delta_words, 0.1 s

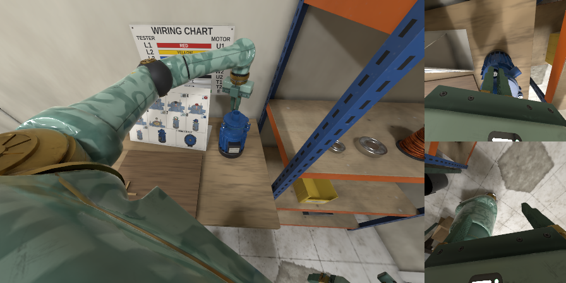R 350 606 -85, 1 100 -1, 73 -1 -68, 110. L 98 380 512, 0 100 0, 90 0 -43, 9. Base. Head 36 50. Camera 593, 0 77 64, 100 0 0

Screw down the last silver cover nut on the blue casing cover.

R right 0 L right 1 up 1 cw 6 close 9 B500500500
